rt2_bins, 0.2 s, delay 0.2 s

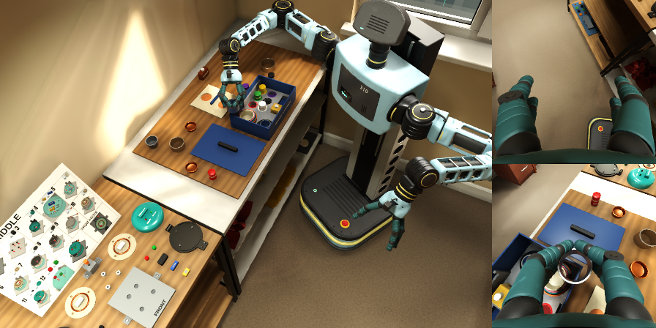R 458 -321 161, 39 59 -71, 84 -55 1, 0, tips 19 -8 131, 19 8 131, -19 34 132, -19 -31 131. L 403 416 211, 61 5 -79, 9 -100 0, 112, tips 19 66 131, 19 -66 131, -19 -66 131, -19 66 131. Base. Camera 937 683 1316, -26 -51 -82, -84 54 -7

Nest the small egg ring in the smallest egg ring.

0 104 150 127 127 128 147 255 128 128 128 128 128 128 128 128 128 128 128 128 128 128 128 128 128 128 0 128 128 128 128 128 128 128 128 128 128 128 128 128 128 128
